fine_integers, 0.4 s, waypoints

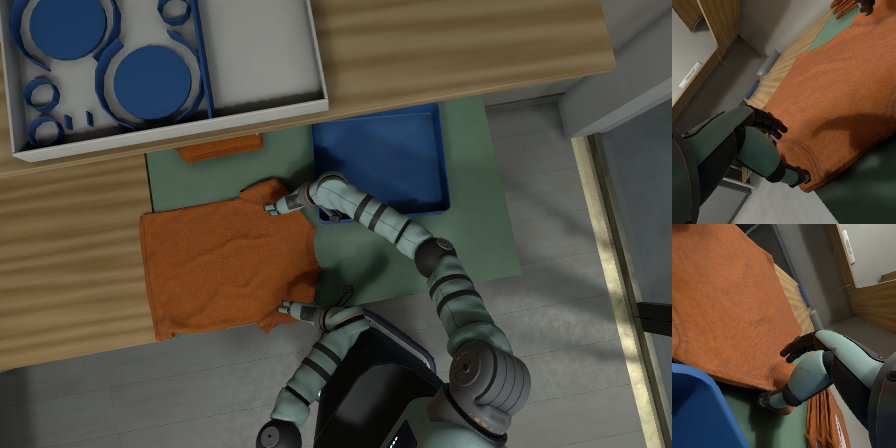R 556 -308 41, 35 1 -94, 54 81 21, 58, tips 13 4 105, 18 75 105, 4 75 105. L 365 -110 48, 18 14 -97, -87 -44 -23, 59, tips 13 -4 105, 18 -75 105, 3 -75 105. Base. Camera 332 -235 1244, 6 -9 -99, -82 -57 0
55552,-30828,4133,8575,26697,1674,5801,1287,419,10478,1800,7467,10542,366,7493,10530,36475,-11045,4800,-24979,15195,-1282,5865,1284,-375,10480,1753,-7521,10539,347,-7479,10549,0,0,0

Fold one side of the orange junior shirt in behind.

55433,-30824,5118,8784,26897,1628,5941,1293,337,10474,1795,7513,10537,371,7550,10529,36534,-11088,5733,-24881,15419,-1407,5991,1288,-300,10476,1748,-7573,10535,352,-7531,10549,-1,-3,-2
